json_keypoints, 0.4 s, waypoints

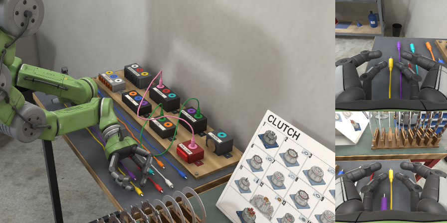R 319 -321 39, -1 -89 -46, -100 1 0, 36, tips 18 -26 131, 18 26 130, -18 16 147, -18 -16 147. L 321 269 39, -1 89 -46, 100 1 0, 36, tips 18 26 131, 18 -26 130, -18 -16 146, -18 16 147. Base. Camera -161 -1246 904, 45 72 -52, 85 -53 1
{"right": {"points": [320.0, -214.4, 94.0, 346.9, -321.1, 38.6, 290.7, -320.6, 38.7], "thumb": [18.4, -26.1, 130.6], "index": [18.4, 26.0, 130.3], "middle": [-18.4, 16.1, 146.6], "ring": [-18.4, -16.5, 146.8]}, "left": {"points": [321.9, 162.6, 94.6, 349.0, 269.2, 39.1, 292.7, 268.7, 39.1], "thumb": [18.4, 26.2, 130.8], "index": [18.4, -26.1, 130.1], "middle": [-18.4, -16.3, 146.3], "ring": [-18.4, 16.4, 146.6]}, "base": [0.0, 0.0, 0.000]}

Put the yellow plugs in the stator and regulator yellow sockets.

{"right": {"points": [312.9, -209.6, 82.5, 334.5, -320.1, 32.3, 278.3, -316.8, 32.5], "thumb": [18.4, -25.6, 129.9], "index": [18.4, 26.0, 131.3], "middle": [-18.4, 16.0, 146.7], "ring": [-18.4, -16.4, 146.8]}, "left": {"points": [313.5, 156.8, 83.2, 335.3, 267.2, 33.0, 278.7, 263.9, 33.0], "index": [18.4, -26.3, 130.2], "middle": [-18.4, -15.9, 145.4], "ring": [-18.4, 16.3, 146.6]}}
